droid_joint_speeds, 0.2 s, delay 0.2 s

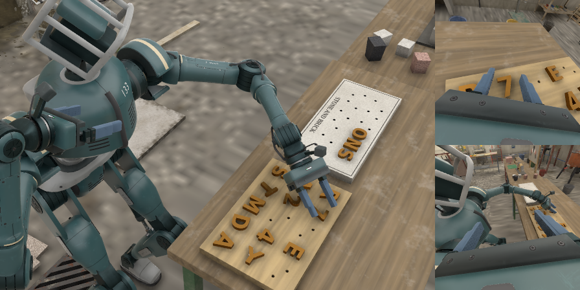R joints 78 43 -4 114 -50 93 -5, 279 -164 375, 2 93 -38, 99 4 13, 110. L joints 75 45 -76 88 -125 40 29, 675 189 33, 77 -32 -55, -38 -92 -1, 54. Torso joints 300. Base. Camera 928 -624 1020, -43 58 -69, 80 60 1

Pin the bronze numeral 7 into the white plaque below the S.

[0.00, 0.00, 0.00, 0.00, 0.00, 0.00, 0.00, 0.00, -0.04, -0.02, 0.00, -0.05, -0.02, -0.02, 0.03, 0.61, 0.000, 0.000, 0.000, 0.00]
